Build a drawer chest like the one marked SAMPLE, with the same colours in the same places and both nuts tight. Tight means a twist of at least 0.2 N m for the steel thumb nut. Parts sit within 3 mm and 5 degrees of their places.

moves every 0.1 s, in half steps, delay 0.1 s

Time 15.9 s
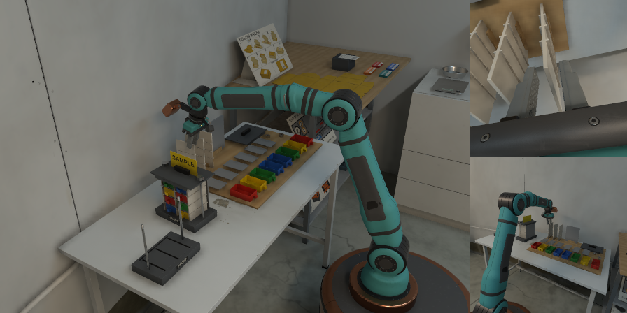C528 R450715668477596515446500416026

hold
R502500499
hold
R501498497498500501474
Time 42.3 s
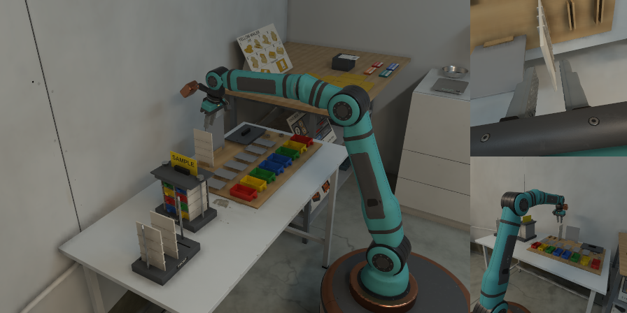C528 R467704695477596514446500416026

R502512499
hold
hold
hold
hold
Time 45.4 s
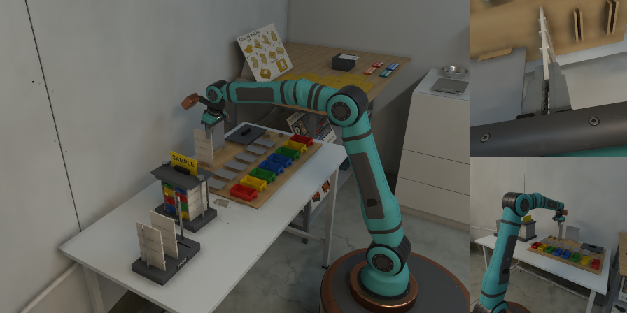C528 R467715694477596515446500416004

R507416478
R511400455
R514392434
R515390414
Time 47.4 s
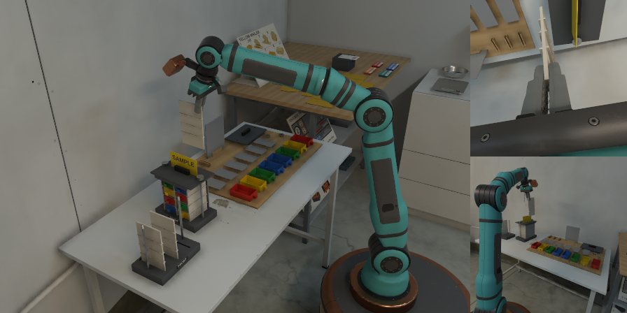C528 R464650609476595520447504415004

R475472367
R473478365501498502500
R474486365
R474496365501500502500
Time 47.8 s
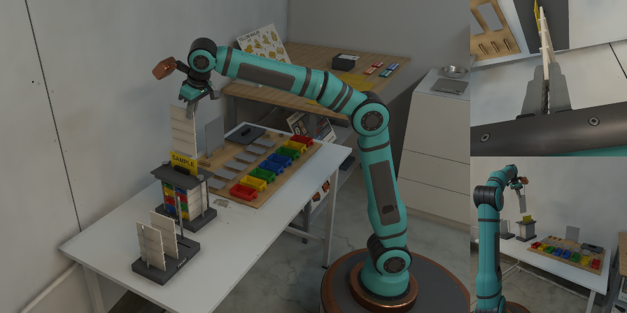C528 R460646586475594521447505415004

R473506366
R475522369500500500500
R475540374
R479562385
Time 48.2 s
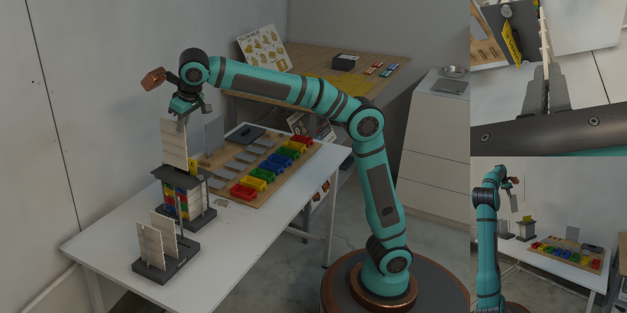C528 R455649563475594522447505415004

R485582401
R491604425
R496618448
R501628468
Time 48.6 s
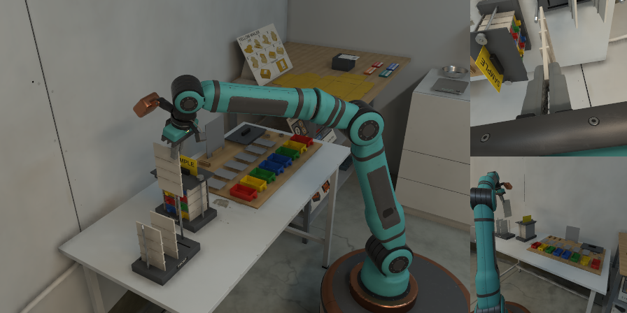C528 R452666548475594522447505415004

R507632484
R511634498
R513632509
R514628515
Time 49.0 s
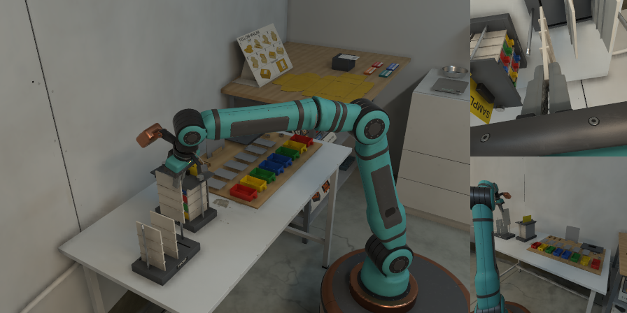C528 R453690546475594522447505415004

R513620518
R510596515
R508568509
R505536504
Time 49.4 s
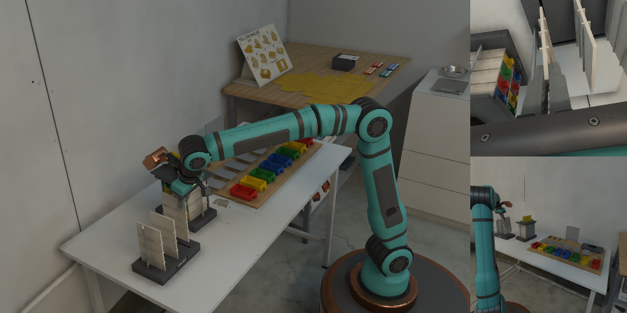C528 R454708549475594521447505415004

hold
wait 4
R502496503
hold
hold
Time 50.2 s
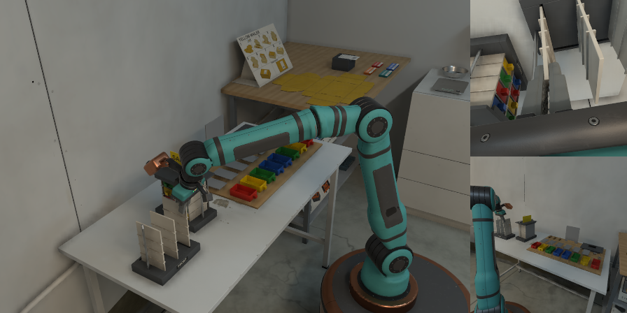C528 R454710549475594521447505415004

R502500503
R500502504
R500504504
R501504502
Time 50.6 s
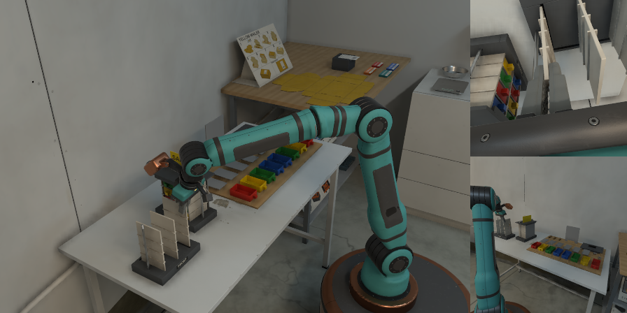C528 R454711549475594521447505415004

R501502497
R499500494
R496500493
R496500493
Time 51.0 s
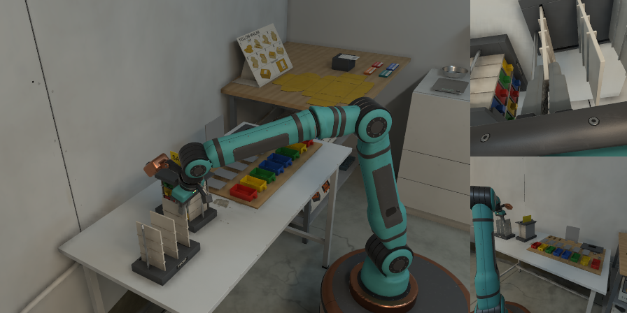C528 R454712548475594522447506415004

R502500496
R506500498
R509502506497500502500
R506504513491500501500
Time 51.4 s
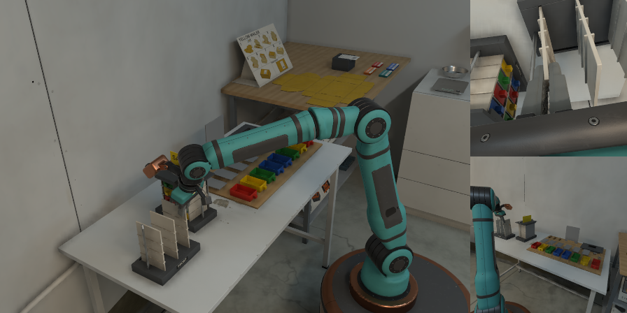C528 R454712548475594522447506415004

R504506521488500500500
R502508525486500500500
R499516522489500497500
R499522513
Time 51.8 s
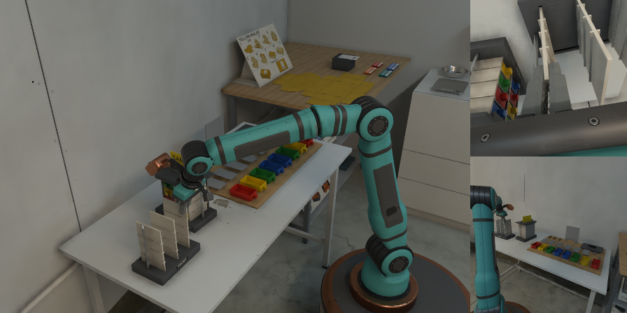C528 R454713551474595515447499415005

R499522506
R499522503
hold
hold
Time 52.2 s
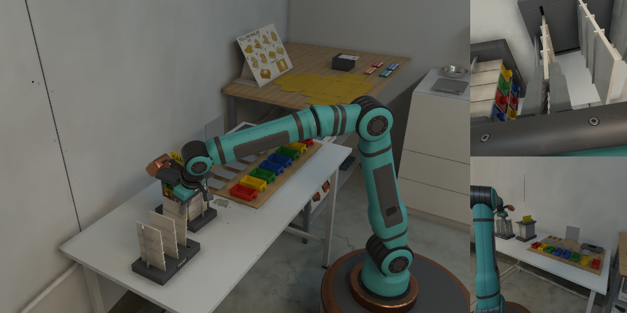C528 R454714552474595515447499415005

hold
R501498502
R500486500502500499500
R503474493507500500500
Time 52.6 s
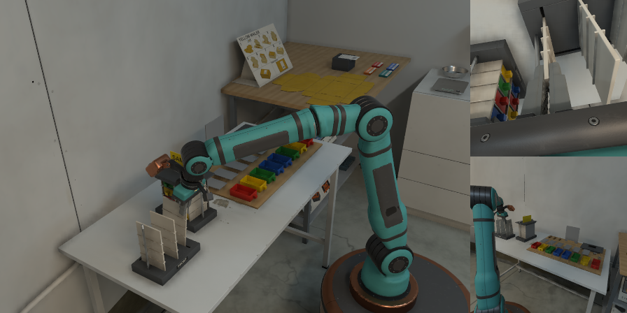C528 R454714552475596515447499415004

R506468487514500503500
R508472486514500503500
hold
hold
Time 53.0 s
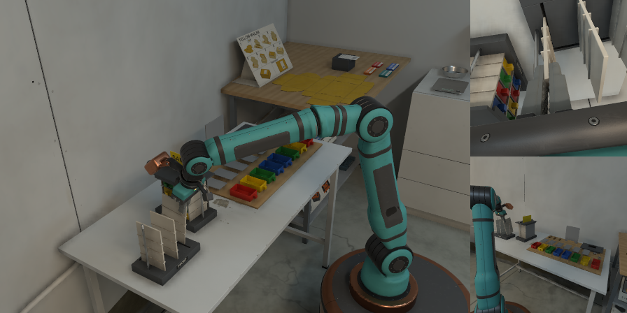C528 R454710550474594521447505415004

hold
R503492501498500497500
R504490500496500493500
R504490500492500486500
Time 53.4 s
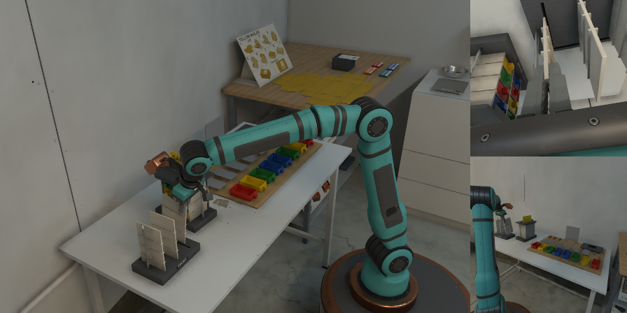C528 R454710549476595520447505415004

R506492499490502485500
R504498500492500486500
R503506501
R504506502498500497500
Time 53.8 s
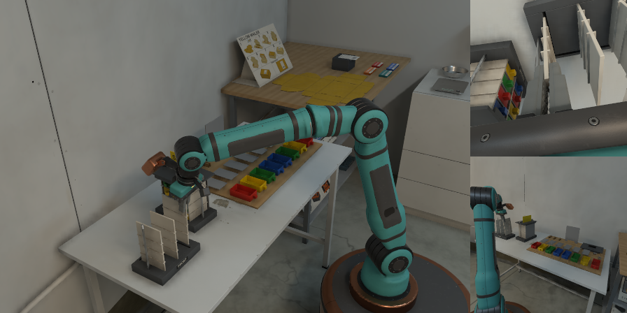C528 R455710549484597516447505415004

hold
R503498501
hold
hold
hold
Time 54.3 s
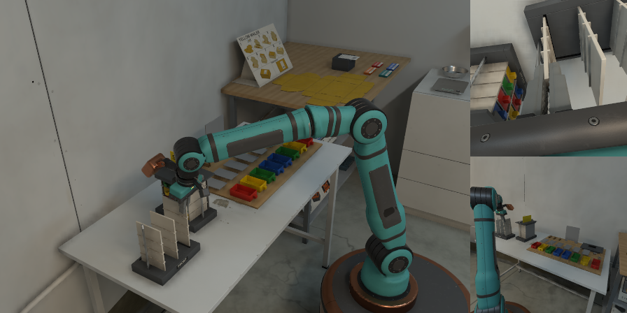C528 R455711549484598516447505415004

R502500503
R502504503
R501508502
R501508502
